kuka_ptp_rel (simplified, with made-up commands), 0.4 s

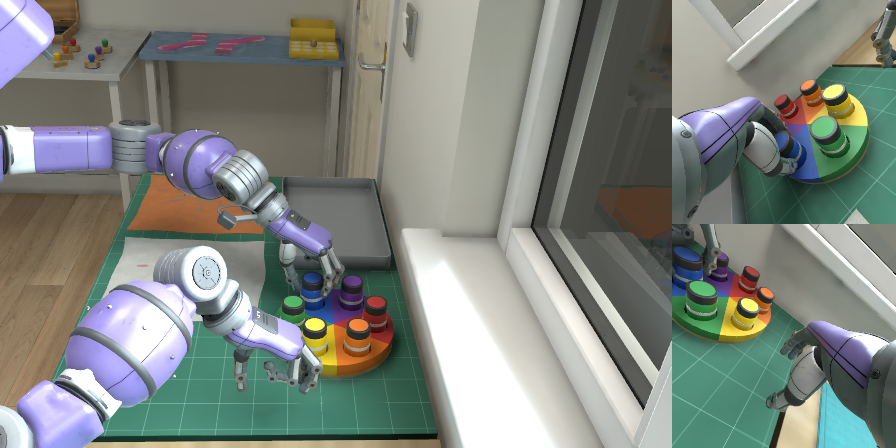R joints 106 47 -62 105 -130 84 -127, 611 -184 57, 0 0 -100, 100 -4 0, 69, tips 15 5 124, 24 88 125, 6 89 125, -10 40 66. L joints 117 28 -76 83 55 -60 36, 690 34 63, 14 -6 -99, -91 38 -15, 33, tips 15 -22 124, 24 -71 125, 6 -71 125, -10 -42 56. Torso joints 259. Base. Camera 559 -883 722, 15 85 -50, 99 -15 5

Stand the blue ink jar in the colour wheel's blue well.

R: GRIP(69.4)
L: PTP_REL {A1 -0.57, A2 0.03, A3 -0.12, A4 -0.03, A5 -0.50, A6 0.46, A7 0.12}
L: GRIP(35.3)
L: SET_thumb({thumb_x -1.4, thumb_y 17.4, thumb_z 3.7})
L: SET_index({index_x 1.4, index_y -10.1, index_z 2.3})
L: SET_middle({middle_x 0.3, middle_y -9.8, middle_z 2.9})
